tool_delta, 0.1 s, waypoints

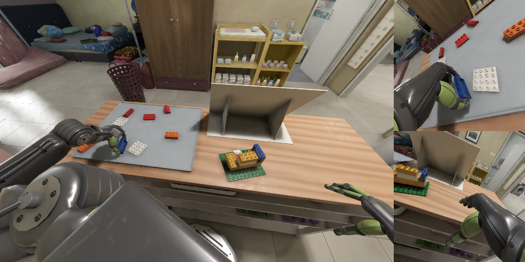R 406 437 98, -24 91 34, 24 -29 93, 96, tips 15 -12 123, 21 106 124, 4 106 125, -13 107 122, -28 104 102. L -338 471 359, 0 100 1, 3 1 -100, 39, tips 15 -10 125, 15 -84 126, 6 -44 73, -10 -40 65, -21 -39 59. Base. Head 33 47. Camera 509, 0 73 68, 100 0 0

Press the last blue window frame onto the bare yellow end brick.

R500500500500500500500 L508496485500500498485t502466493i503533493m500500496r500500496l501499497 B500499500 E498500
